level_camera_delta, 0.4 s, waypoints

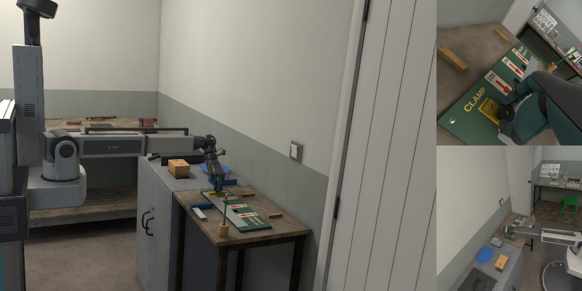R 47 692 1912, 1 100 0, 45 0 -89, 23, tips 11 27 121, 25 63 123, 6 68 123, -8 28 64, -17 31 56. Base. Camera 739, 2 24 97, 100 -7 0

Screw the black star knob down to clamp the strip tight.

R500499500500499500477t518535483i495481494m499479491r500500499l501500501 B500500500
